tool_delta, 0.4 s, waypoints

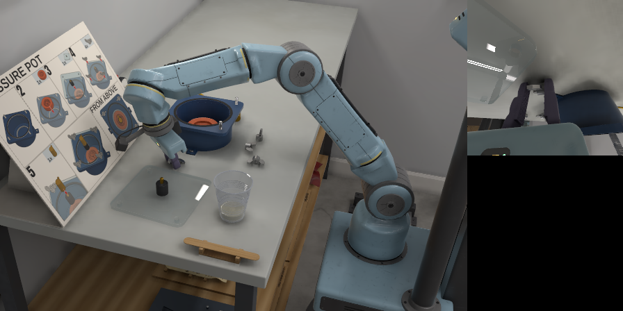R -128 718 1082, 21 97 14, -54 0 84, 25. Camera 732, 2 55 84, 100 -3 0

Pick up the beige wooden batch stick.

R500500496500500500511
